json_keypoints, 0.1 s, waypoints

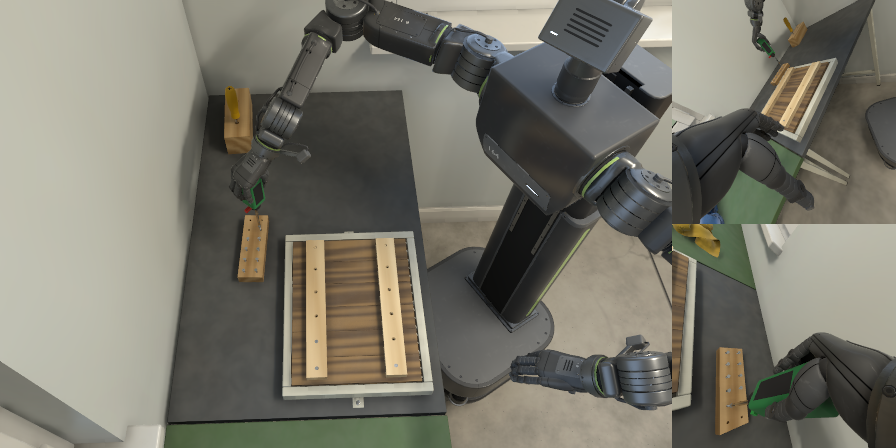R 583 -317 985, 6 -10 -99, 97 24 3, 36, tips 7 3 104, 19 51 107, 2 54 109, -13 55 104, -29 46 93. L 333 341 1018, 0 0 -100, -50 87 0, 81, tips 13 10 103, 18 -89 104, 3 -90 105, -11 -90 102, -24 -88 86. Base. Camera 808 406 1993, -28 -46 -84, -85 53 0
{"right": {"points": [575.6, -304.7, 1104.5, 555.3, -323.9, 984.5, 610.0, -310.5, 986.3], "thumb": [6.7, 3.4, 103.7], "index": [19.3, 51.0, 107.5], "middle": [2.1, 53.7, 108.8], "ring": [-13.3, 55.4, 103.9], "little": [-28.7, 45.7, 92.7]}, "left": {"points": [332.6, 341.4, 1137.5, 307.5, 384.6, 1017.4, 357.7, 297.4, 1017.7], "thumb": [12.7, 10.4, 103.3], "index": [17.7, -89.1, 104.2], "middle": [3.3, -89.5, 105.2], "ring": [-10.5, -90.1, 102.1], "little": [-23.7, -87.9, 85.7]}, "base": [0.0, 0.0, 0.000]}

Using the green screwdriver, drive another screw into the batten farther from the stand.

{"right": {"points": [574.2, -303.6, 1142.1, 561.2, -321.6, 1022.3, 602.2, -311.2, 1023.7], "thumb": [0.6, 22.4, 100.6], "index": [17.5, 41.3, 104.9], "middle": [2.8, 45.9, 106.2], "ring": [-11.8, 46.2, 101.0], "little": [-23.8, 44.5, 92.8]}, "left": {"points": [331.8, 341.8, 1137.6, 306.2, 385.2, 1017.6, 356.9, 298.3, 1017.6]}, "base": [0.1, 0.7, 0.000]}
